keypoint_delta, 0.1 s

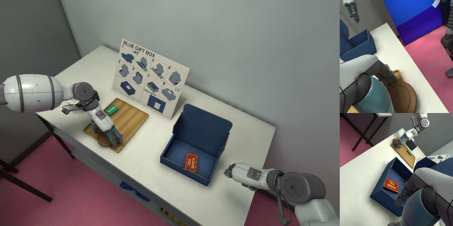R 309 736 241, 12 97 22, -86 -1 52, 23, tips 21 28 153, 23 89 154, 8 54 93. L -261 858 478, -4 100 -9, -86 1 50, 110, tips 21 7 154, 30 -123 155, 5 -124 154. Camera 883, 5 80 60, 100 -7 0

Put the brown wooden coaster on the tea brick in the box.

R500500500496500503504500498t500501500i500500500m500500500 L500500500505500497495500503t500497500i500504500m500504500
